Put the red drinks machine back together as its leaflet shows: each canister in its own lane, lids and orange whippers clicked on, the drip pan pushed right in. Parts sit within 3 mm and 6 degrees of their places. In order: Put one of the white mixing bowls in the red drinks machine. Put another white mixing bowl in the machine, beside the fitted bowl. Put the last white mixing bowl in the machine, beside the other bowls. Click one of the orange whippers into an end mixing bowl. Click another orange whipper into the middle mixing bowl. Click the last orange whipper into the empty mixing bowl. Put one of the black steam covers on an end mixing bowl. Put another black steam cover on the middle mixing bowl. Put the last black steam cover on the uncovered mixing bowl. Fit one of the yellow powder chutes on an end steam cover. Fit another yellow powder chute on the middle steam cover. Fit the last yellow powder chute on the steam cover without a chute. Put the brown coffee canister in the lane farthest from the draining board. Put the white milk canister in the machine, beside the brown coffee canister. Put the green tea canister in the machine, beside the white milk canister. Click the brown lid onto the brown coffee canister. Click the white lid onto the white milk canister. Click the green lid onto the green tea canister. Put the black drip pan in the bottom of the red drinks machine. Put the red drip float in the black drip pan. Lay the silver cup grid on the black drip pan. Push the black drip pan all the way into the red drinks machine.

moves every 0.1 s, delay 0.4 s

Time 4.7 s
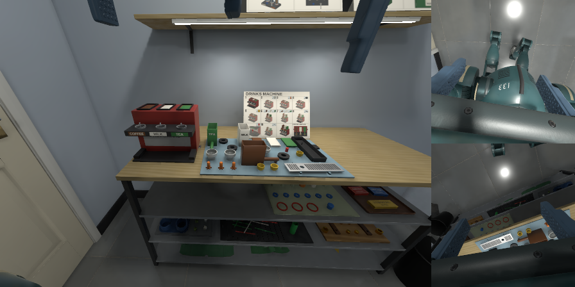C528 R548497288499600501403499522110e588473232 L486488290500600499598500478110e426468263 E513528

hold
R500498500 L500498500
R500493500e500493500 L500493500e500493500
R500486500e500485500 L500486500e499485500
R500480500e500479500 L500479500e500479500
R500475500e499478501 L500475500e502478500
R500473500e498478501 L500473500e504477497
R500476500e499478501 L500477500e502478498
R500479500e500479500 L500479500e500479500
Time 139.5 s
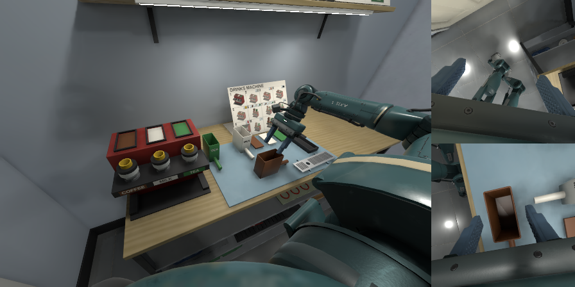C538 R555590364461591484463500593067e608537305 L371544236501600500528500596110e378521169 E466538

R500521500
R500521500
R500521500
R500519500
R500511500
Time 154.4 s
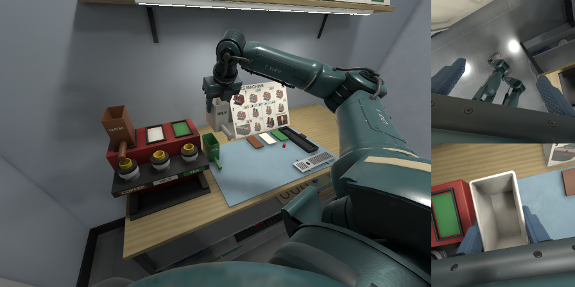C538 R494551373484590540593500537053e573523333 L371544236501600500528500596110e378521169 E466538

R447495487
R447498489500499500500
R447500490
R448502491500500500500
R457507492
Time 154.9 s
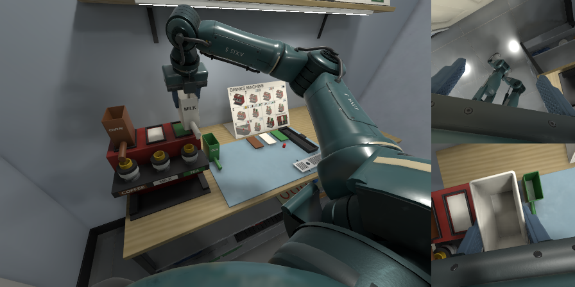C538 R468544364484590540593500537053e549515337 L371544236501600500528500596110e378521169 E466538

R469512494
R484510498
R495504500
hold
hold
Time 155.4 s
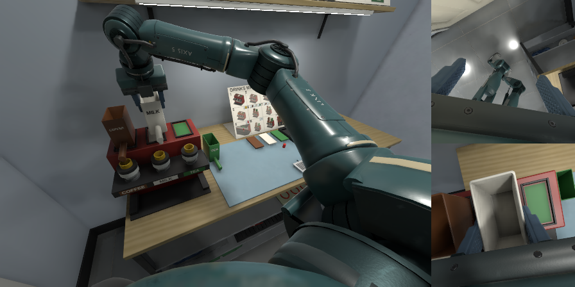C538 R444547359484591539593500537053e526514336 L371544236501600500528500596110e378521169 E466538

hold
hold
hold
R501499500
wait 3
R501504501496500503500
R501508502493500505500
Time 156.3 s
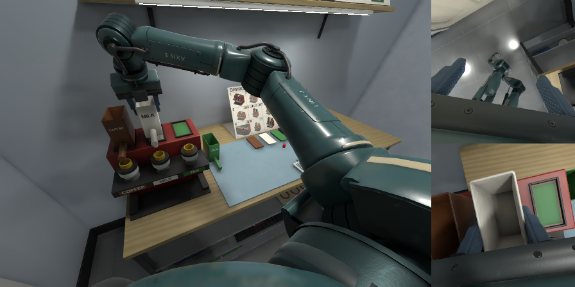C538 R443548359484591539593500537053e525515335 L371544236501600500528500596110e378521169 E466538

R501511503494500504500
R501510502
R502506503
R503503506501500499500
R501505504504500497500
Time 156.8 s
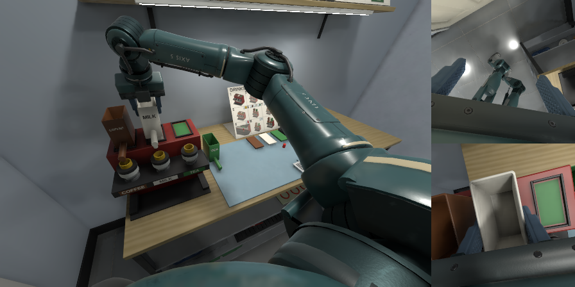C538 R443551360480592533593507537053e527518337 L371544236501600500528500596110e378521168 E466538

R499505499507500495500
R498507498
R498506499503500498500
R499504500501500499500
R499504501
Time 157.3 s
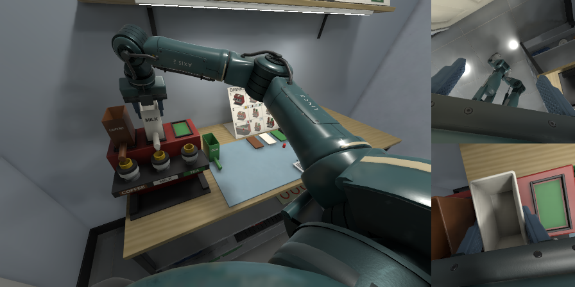C538 R443553360482591537593503537053e527518337 L371544236501600500528500596110e378521169 E466538

hold
hold
R499504501500500499511
hold
hold
hold
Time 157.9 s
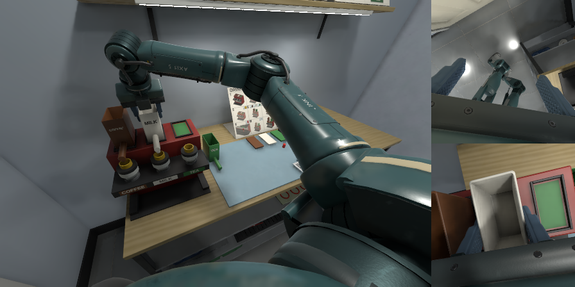C538 R443554360484590539593501537053e525518337 L371544236501600500528500596110e378521169 E466538

R500490499
R500475500
R500462500
R500457500
R509464506
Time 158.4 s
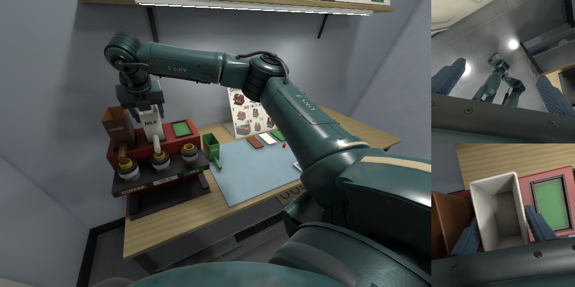C538 R443554360484591539593500537064e525518336 L371544236501600500528500596110e378521169 E466538

R524475516
R538487526500500500503
R545497530
R546506530
R545514530
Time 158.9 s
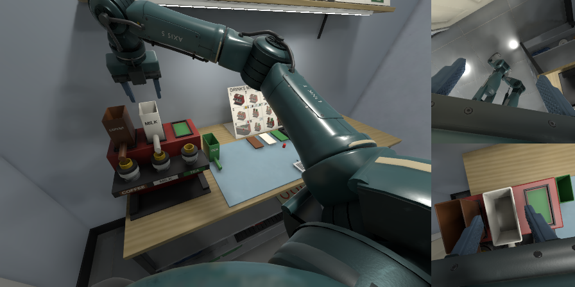C538 R447535363484591540593500537064e527510334 L371545236501600500528500596110e378521169 E466538

R544520529e538513504
R542526528e538515502
R540530526499500500500e536517500
R539533525
R534535522
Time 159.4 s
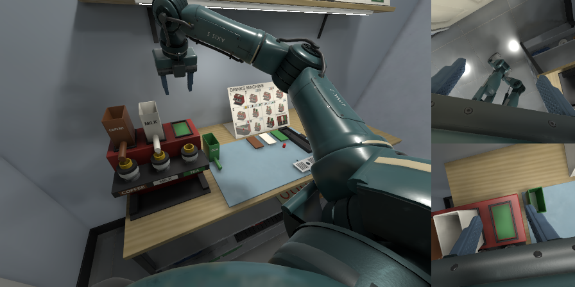C538 R471539379484590540593500538067e547515338 L371544236501600500528500596110e378521169 E466538

R525535516
R515534510
R507531504
R503529501
R500528500
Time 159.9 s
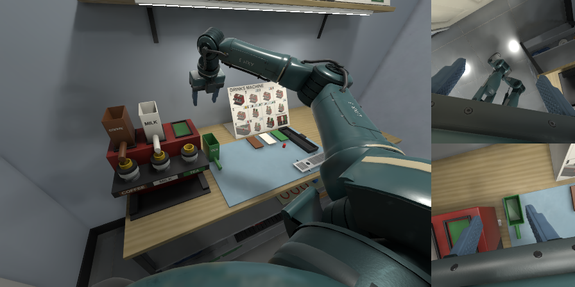C538 R489557391484591539593500538067e563525337 L371544236501600500528500596110e378521168 E466538

R500528500
R500528500
R500527500
R500527500
R500528500
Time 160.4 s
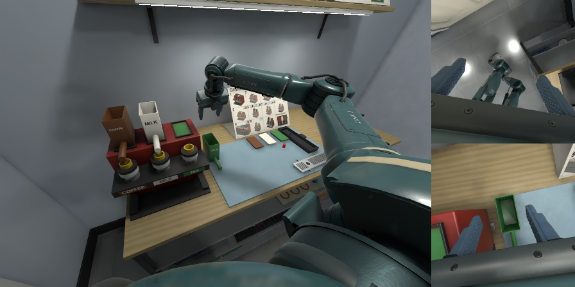C538 R491572392484591539593500537067e566531337 L371545236501600500528500596110e378521169 E466538

R500528499
R500521499
R500510500
hold
hold
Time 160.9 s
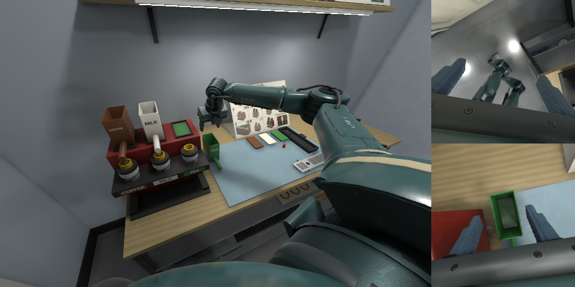C538 R491587392484591539593500537067e567536337 L371544236501600500528500596110e378521169 E466538

hold
R501509499501500501500e504500499
R502518497501500502500
R502521498501500501500
R501519499
R500517500
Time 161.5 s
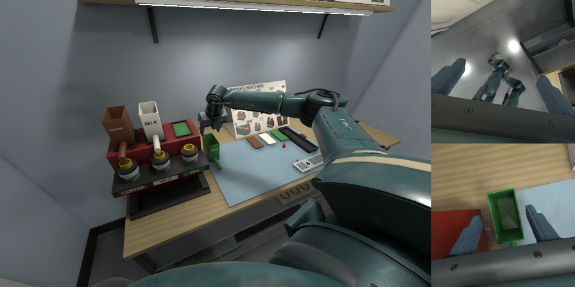C538 R491590392484591539593500537067e567537337 L371545236501600500528500596110e378521169 E466538

R501517500
R500517500
R500518500
R500517500
R501516499
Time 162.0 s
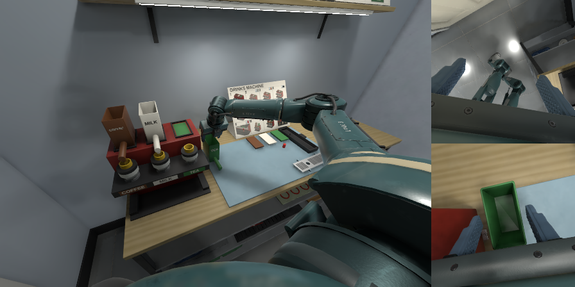C538 R491600391483590540593501537067e568541336 L371544236501600500528500596110e378521169 E466538

R500509500
R500504500
hold
R500500500500500500460
R500499500500500500460
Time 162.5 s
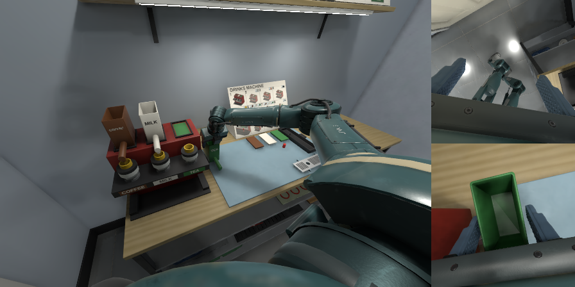C538 R492609391483590540593501537067e567544337 L371544236501600500528500596110e378521169 E466538

R500499500500500500460
R500500500500500500460
R500500500500500500490
R500500500500500500490
R500498500500500500490
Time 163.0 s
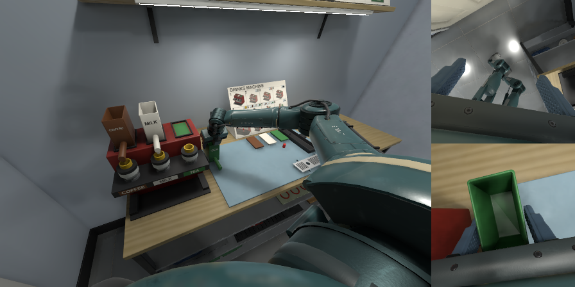C538 R492609391483590540593501537054e567544337 L371544236501600500528500596110e378521169 E466538

R500485500
R500471500
R499464500
R499466500e502486500
R500478501e501490500
Re501495500
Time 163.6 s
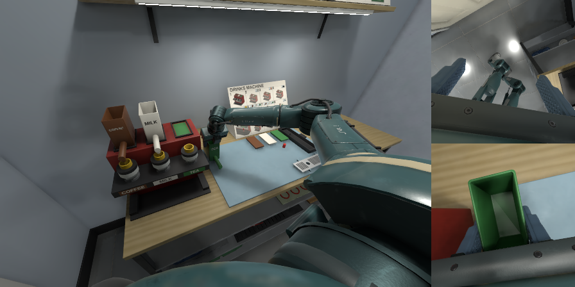C538 R492603391483590540593501537054e568542336 L371544236501600500528500596110e378521168 E466538

hold
hold
R500484500
R500468500
R499461499
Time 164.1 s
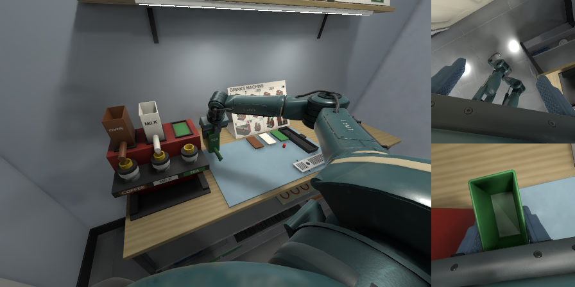C538 R492594391483590540593501537054e568538336 L371544236501600500528500596110e378521169 E466538

R499461499
R498460499
R495458497
R491457493
R486456489
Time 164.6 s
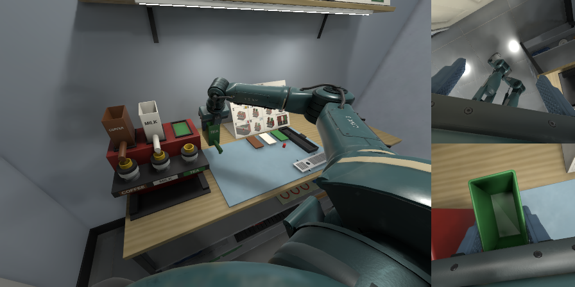C538 R491579391483590540593501537054e569533336 L371544236501600500528500596110e378521169 E466538

R483455486e483478502
R480455484
R478457482500501500500
R475461480
R469470475499500499500
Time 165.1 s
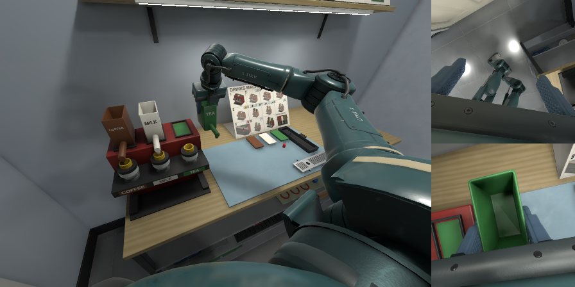C538 R486556386483590540593501538054e563525337 L371544236501600500528500596110e378521169 E466538

R466482472
R469499475
R476514480
R486523488
R495524495
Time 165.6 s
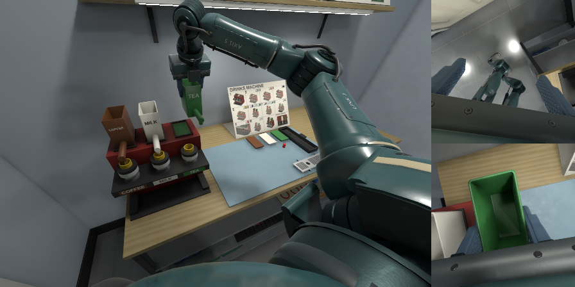C538 R472539375484591539593500537054e549515337 L371544236501600500528500596110e378521169 E466538

R499515499
hold
hold
hold
R502505500496500503500
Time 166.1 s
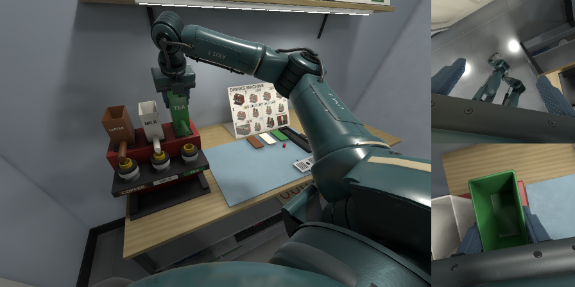C538 R465548369484591539593500537054e545518338 L371544236501600500528500596110e378521169 E466538

R503510500493499506500
R503512500494499505500
R501510500
R501507503500500500500
R502504506502500499500
R501503503504500497500
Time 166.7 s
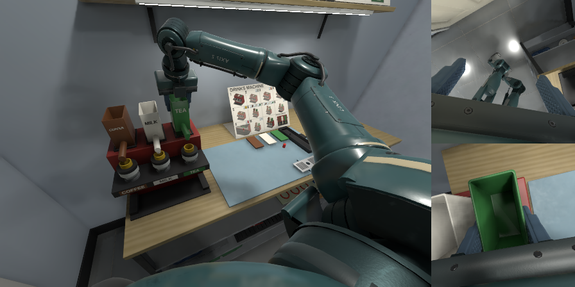C538 R465551369479592533592508538054e549521339 L371544236501600500528500596110e378521169 E466538

R499504499506500495500
R498506498506500495500
R498506498
R499505499501500499500
hold
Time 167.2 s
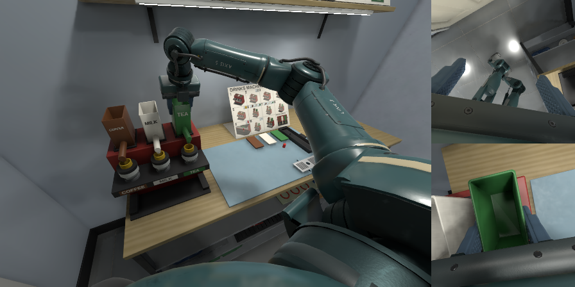C538 R466554370480591535592506538054e548522339 L371544236501600500528500596110e378521169 E466538

hold
R500504500499500499510
hold
hold
hold
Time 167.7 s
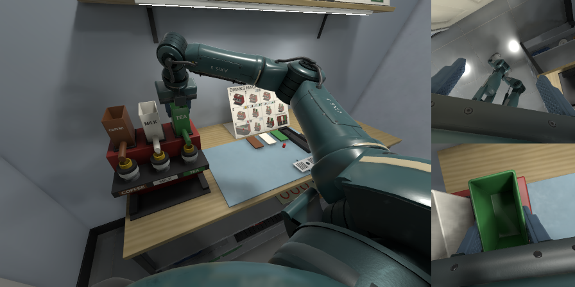C538 R465555369483590540593501538054e547521339 L371544236501600500528500596110e378521169 E466538

R500497500e501495499
R500483500
R500467500
R500458500
R503459502
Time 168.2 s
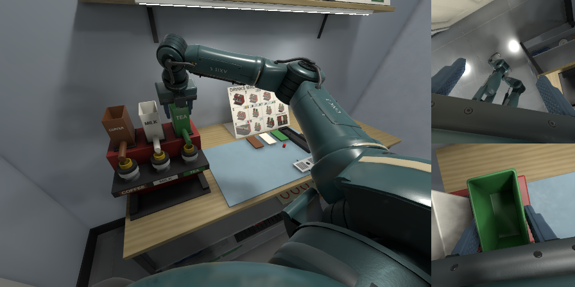C538 R465555369484590539593500538064e547521339 L371544236501600500528500596110e378521169 E466538

R517470510501500500500
R533481518501500500505
R545493525501500501500
R548502527
R549513527501500500500
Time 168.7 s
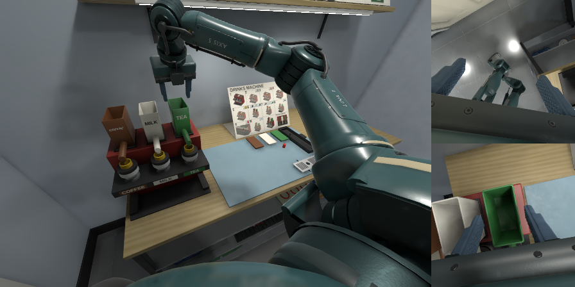C538 R468537370484590540592500538064e547514337 L371545236501600500528500596110e378521169 E466538

R546520525
R545527524501501500500
R543530524
R540533522501500500500e531515489
R539535521502500500500
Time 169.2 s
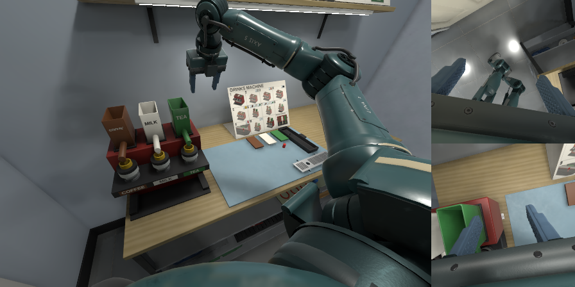C538 R492540384483589541593500538069e566520335 L371544236501600500528500596110e378521169 E466538

R538537520
R538538521501500501500
R537539520
R537539520501500500500
R537539520
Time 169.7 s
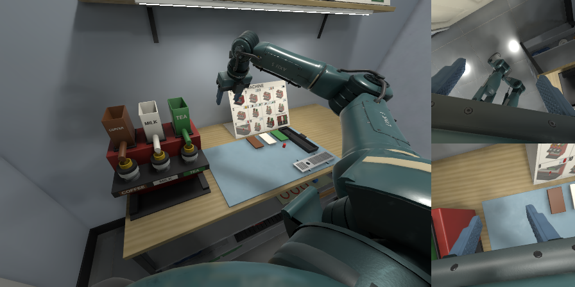C538 R513557395483588544593500537069e582529330 L371544236501600500528500596110e378521169 E466538

R537539520
R537539520501500501500
R536538519
R536539519
R534539518502500500500
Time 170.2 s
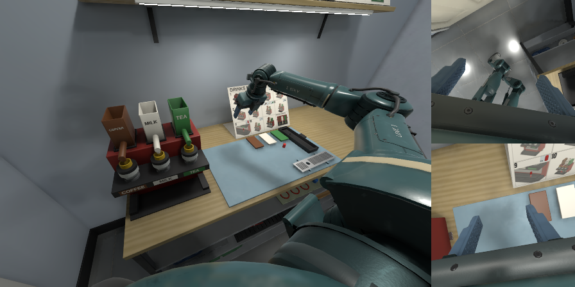C538 R533578406482588544593500537069e590535324 L371544236501600500528500596110e378521169 E466538

R526538514
R517536508
R507532504e494505505
R503527501e495503504
R500516500
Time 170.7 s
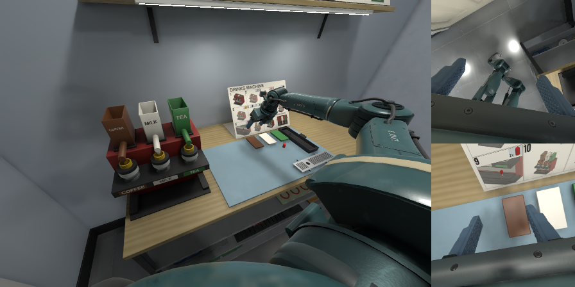C538 R551599416481587546593500537069e592540323 L371544236501600500528500596110e378521169 E466538

hold
hold
hold
R500509501501501500500
R500519502
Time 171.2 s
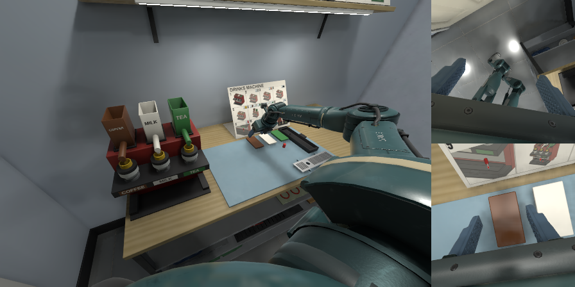C538 R553610417481587547593500537069e590542324 L371544236501600500528500596110e378521169 E466538

R500522501501500499500
R499518500
R500516500
R500515500
R500510500
hold
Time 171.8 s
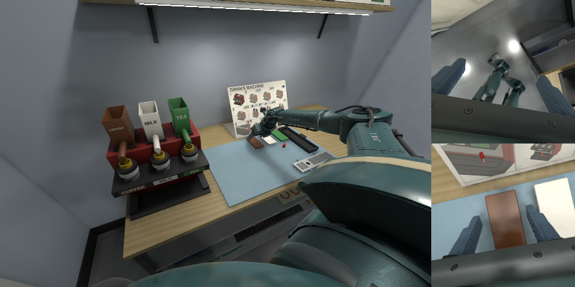C538 R552617417482586548593499537069e588544326 L371544236501600500528500596110e378521168 E466538

hold
R500500499500500500460
R500500500500500500460
R500500500500500500460
R500500500500500500490
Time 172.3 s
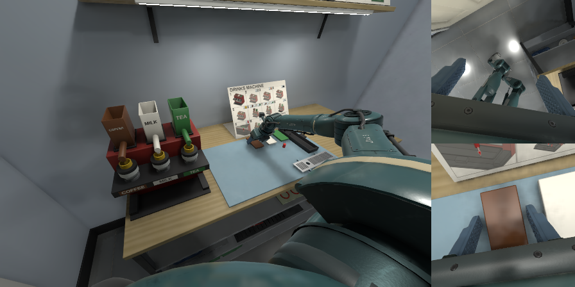C538 R552622418482586548593499537069e587546326 L371544236501600500528500596110e378521169 E466538

R500498500500500500490
R500490500500500500490
R500481500
R500476500
R500478500
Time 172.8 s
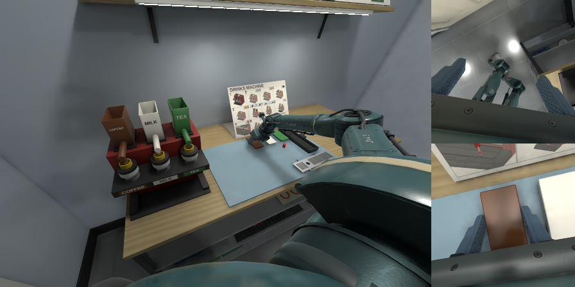C538 R552622417482586548593499537055e587546326 L371544236501600500528500596110e378521169 E466538

R500486500
hold
hold
hold
R485483493
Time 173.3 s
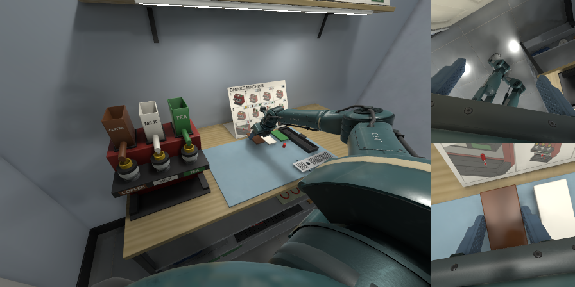C538 R552612417482586548593499537055e590543325 L371544236501600500528500596110e378521169 E466538

R470467486
R463458483
R463459483
R464460483
R464460483
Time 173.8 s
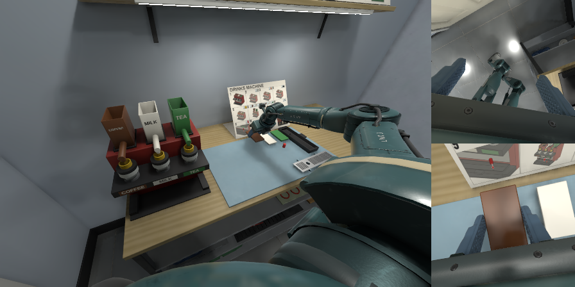C538 R547605414482586548593498537055e591541324 L371544236501600500528500596110e378521168 E466538

R463459482
R463459482e488488508
R464460483e485485510
R463460483e483487511
R464461483e481487511
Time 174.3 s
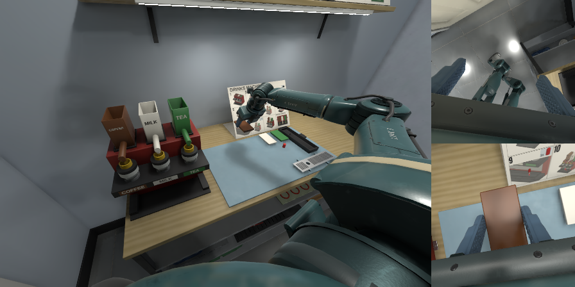C538 R527583405482586548593499537055e589537325 L371544236501600500528500596110e378521169 E466538

R464460483e478487512
R464460483e475485512
R463460482e473482511
R462462482
R460463481
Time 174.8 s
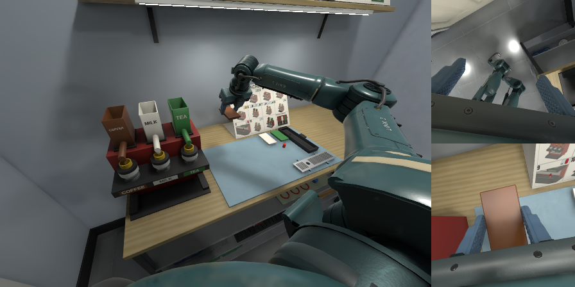C538 R508562396482586548593498537055e580530330 L371544236501600500528500596110e378521169 E466538

R459467480
R457470479
R455473478
R453476478
R452481477
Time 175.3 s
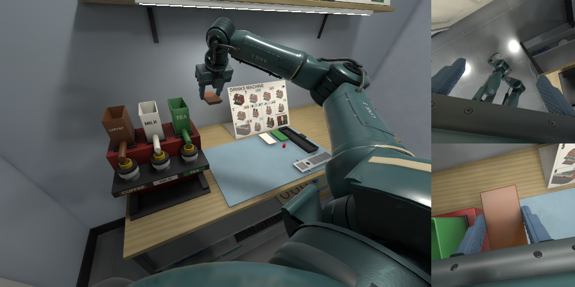C538 R488542386482586547593499537055e564520336 L371544236501600500528500596110e378521169 E466538

R450485476
R449490475e455485493
R449493475
R449497475
R449499475
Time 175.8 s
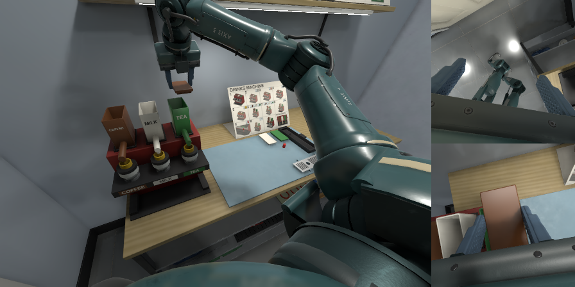C538 R463531374482586547593498537055e541511336 L371544236501600500528500596110e378521169 E466538

R449500475
R450501475
R456508479
R464515483500499500500
R478522490
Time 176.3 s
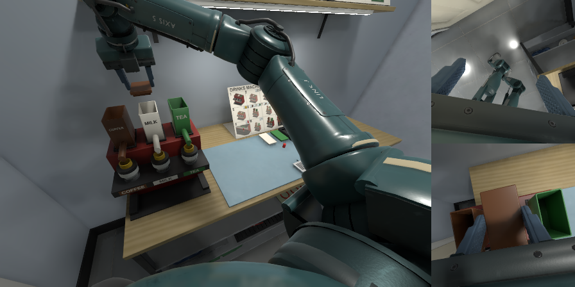C538 R436529360483587547593498537055e516506329 L371544236501600500528500596110e378521169 E466538

R491524495
R499517499
R501506500
hold
hold
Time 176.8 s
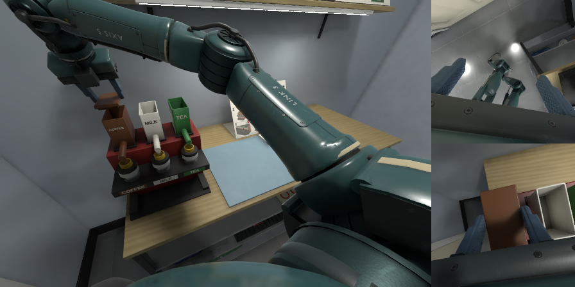C538 R420538353483587547593498538055e502509324 L371544236501600500528500596110e378521169 E466538

R500502500499501500500
R501505500498501499500
R501508499
R500511499
R500511500
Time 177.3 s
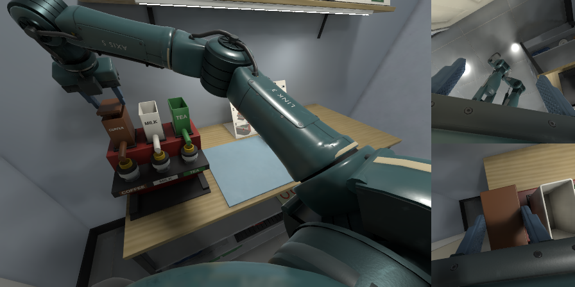C538 R420539353483587546593499537055e502510324 L371544236501600500528500596110e378521169 E466538

R500509501
R500511501
R500513501
R500513501
R500512500
